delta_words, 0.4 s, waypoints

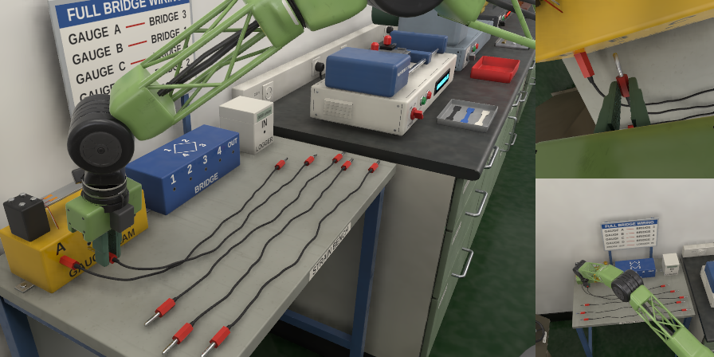R -267 500 653, -14 99 9, 51 0 86, 14. Base. Camera 542, 0 47 88, 100 0 0

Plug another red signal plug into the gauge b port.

R right 1 up 1 away 9 tipaway 0 close 8
